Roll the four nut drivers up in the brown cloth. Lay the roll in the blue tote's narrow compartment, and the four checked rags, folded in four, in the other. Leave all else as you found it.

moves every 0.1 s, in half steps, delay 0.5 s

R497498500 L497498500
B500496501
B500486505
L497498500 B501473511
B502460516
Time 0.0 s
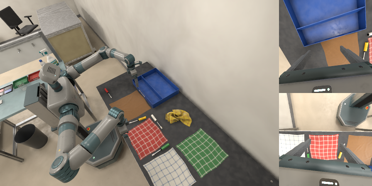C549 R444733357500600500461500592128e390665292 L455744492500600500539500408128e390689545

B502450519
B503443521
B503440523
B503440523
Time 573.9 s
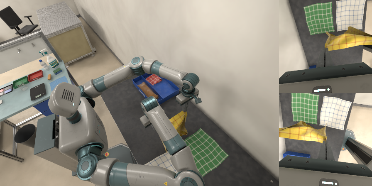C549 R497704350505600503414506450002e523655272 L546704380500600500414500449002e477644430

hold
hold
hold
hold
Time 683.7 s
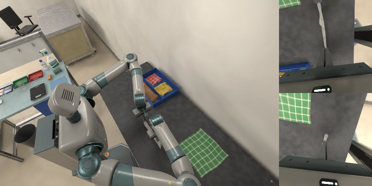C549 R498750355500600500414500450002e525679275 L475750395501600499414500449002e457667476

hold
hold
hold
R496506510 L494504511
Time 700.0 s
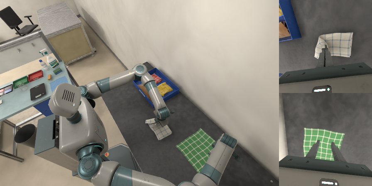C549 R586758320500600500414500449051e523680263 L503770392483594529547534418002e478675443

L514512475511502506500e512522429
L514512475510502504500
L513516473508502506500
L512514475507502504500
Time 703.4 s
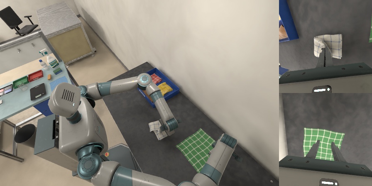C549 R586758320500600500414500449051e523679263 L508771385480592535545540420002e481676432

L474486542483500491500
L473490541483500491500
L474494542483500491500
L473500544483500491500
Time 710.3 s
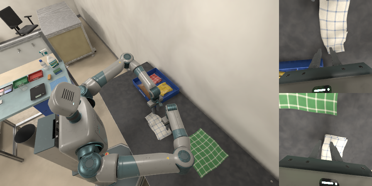C549 R524772383497600498412497452038e525691300 L499773423498600498417497445035e450672483

hold
R500500497 L497496497
hold
hold
L499498499
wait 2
R499502496500498500497 L509504486499502501500
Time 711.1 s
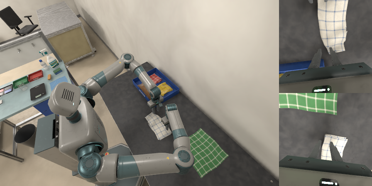C549 R524773383497600498412497452038e525691300 L499773422497600498416497446035e450672483

R500510494500496503500 L517510472499504501497
R500518492499496504500 L524518462499504504500
R502524490499496504496 L524524462500504503497
R500532492499496501500 L519532468499504501500
R500536494e496518507 L513536476e524524473
R499534499500498500500e496518507 L506534486
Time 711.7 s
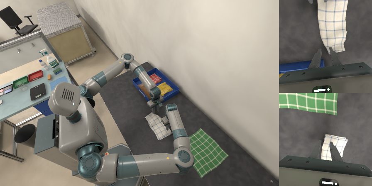C549 R524773383497600498412497452035e525691300 L500773422497600498416496446035e452673482

R499526501e497512508 L503526494
R497522500 L500522497
R499518499 L499518499
R499512499 L499512499
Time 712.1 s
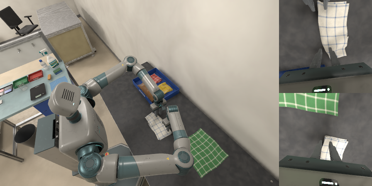C549 R525778381495600497414494450031e525694300 L504778416495600497414494449030e457677476

hold
hold
hold
hold
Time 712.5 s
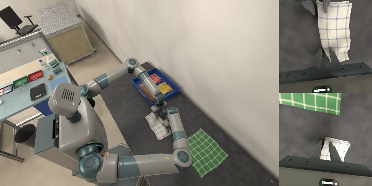C549 R525783381495600497414494449031e524696300 L505783414495600497414494449030e458680475

hold
R497500500 L499500499
R497504500 L499504499
R496506499 L499506499
R496506499 L497508500
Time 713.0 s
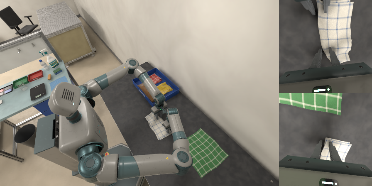C549 R525784381495600497414494449030e524697300 L505784414495600497414494449030e458680475

R496508499
hold
R497506500 L497506500
hold
L497504500
R496506499500500500496 L496504499499500501495
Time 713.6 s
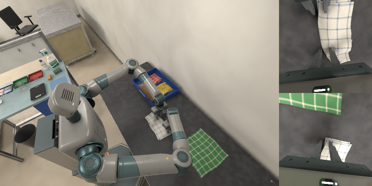C549 R525784381495600497414494449030e524697301 L505785414496600497414495449030e458681475

R496504499
R494504497500500500495 L494504497499500501496
R493504496 L493504496
R493504496501500501496 L490506496501500501495
R492504494 L489504494
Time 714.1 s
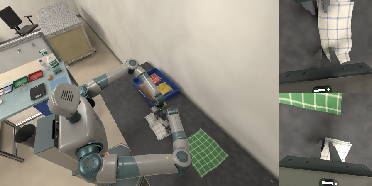C549 R524784381495600497414494449026e524697301 L505785414496600497414495449025e458681475

R493504496501500501495 L489504494500500503496
R492504494499500501500 L489504494
R492506494499500501497 L490506496497500503496
R489504494 L489504494
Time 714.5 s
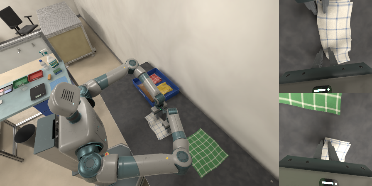C549 R524784381495600497414494449017e524697301 L505785414495600497414494449017e458681475

R489504494499500504496 L489506494497502503497
R490504493 L487504493
R490506493499500504500 L489504494499500504500
R489506491497500503500 L489506494499500504500
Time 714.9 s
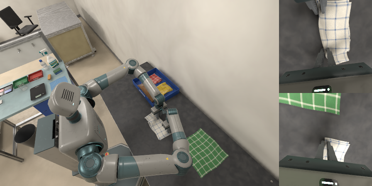C549 R523784381494600496414493449011e524697300 L504784414494600497414494449009e458681475

R489504491497500503500 L489506494499500504495
R490504493497500503490
R493506493 L490504496
hold
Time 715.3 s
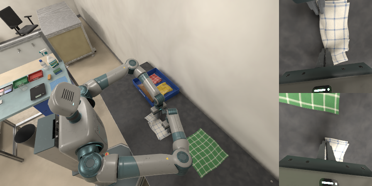C549 R522784380493600496414492449006e524697300 L503784413493600496414492449004e458681475

L492506497
hold
hold
R494500494 L493500499
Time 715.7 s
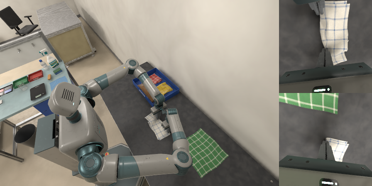C549 R522784380492600495414491449003e524697300 L503784413492600495414491449002e458681475

R494496494500500500500 L492496497
R494486494501500499500 L492486497501500499500
R494476494501500496500 L492476497503500497500
R493470493501500496500 L492468497504500496500
R493466493501500496500 L490464496
R489458491503500497500 L486458494501500496500
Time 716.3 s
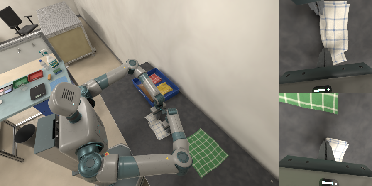C549 R521784380492600495414491449003e524697300 L502784412492600495414490449002e458681475

R483448488501500496500 L482450490501500496500
R478442486501500496500 L476444487501500496500
R472442483501500496500e503482489 L472442486503500497500e497460503
R472442483e504470482 L470442484503500497500
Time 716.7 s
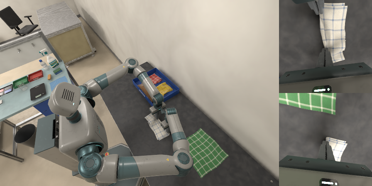C549 R520780379494600496414493449003e524695298 L501780412494600497414493449002e457678476

R469444483503500497500e504466484 L469444483
R471444481e504462484 L469444483503500497500
R469446483501500496500e504468482 L468446484
R468446481e503470486 L469444483503500497500
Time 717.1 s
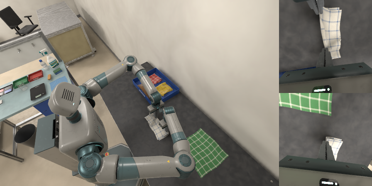C549 R517771377496600498414496449003e525690295 L498771410497600497414496449002e456673477

R468446481500500497500 L466446483503500497500
R465448478501500499500 L463448480
R462452478501500499500 L459454478
R461460477 L461460477
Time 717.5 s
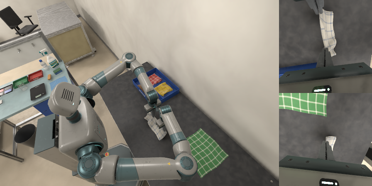C549 R512762374498600499414498449003e526684291 L493762407499600499414498449002e455665478

R461468477 L461468477
R461474477 L462474478
R462480478 L461480480
R468484481 L466486483
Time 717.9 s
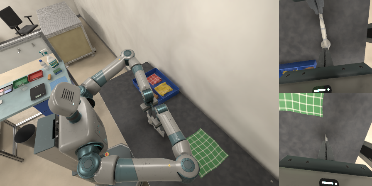C549 R507753371500600500414500449003e527679288 L487753404500600500414500449002e454659478

R475490486 L472490486
R483494491 L483494491500500500500
hold
hold
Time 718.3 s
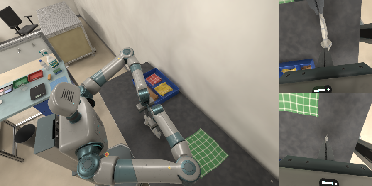C549 R500748367500600501414500449003e527677286 L481748400500600500414500449002e455656477

hold
hold
hold
hold
